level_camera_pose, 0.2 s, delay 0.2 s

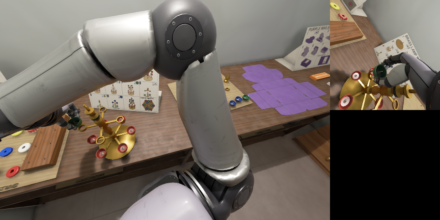R -307 324 188, 1 100 0, -38 0 92, 33, tips 14 16 105, 20 62 106, 5 61 105, -8 36 47. Base. Head -31 54. Camera 556, 0 81 59, 100 0 0
R423581297501600500462500592033t500500500i500500500m500500500r500500500 B500500500 E500500

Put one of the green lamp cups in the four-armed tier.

R423583297500600500461500592019t501513498i499493499m500494498r500499501
